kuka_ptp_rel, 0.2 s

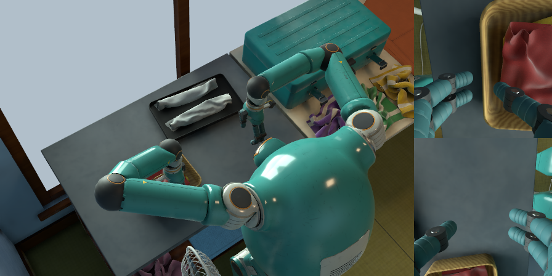R joints 84 42 -63 123 89 -94 -82, 320 -40 953, -5 6 -100, -100 1 5, 60, tips 0 -39 145, 12 38 147, -12 38 147. L joints 108 85 -117 136 -90 60 66, 288 278 889, -10 0 -100, 100 -1 -10, 23, tips 0 21 145, 12 -20 147, -12 -20 147. Torso joints 476. Base. Camera -393 620 2466, 43 -29 -85, -53 -85 2

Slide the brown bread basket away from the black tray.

R: GRIP(60.3)
L: PTP_REL {A1 -0.86, A2 -0.55, A3 -0.14, A4 0.05, A5 -1.27, A6 -0.82, A7 1.13}
L: GRIP(23.5)
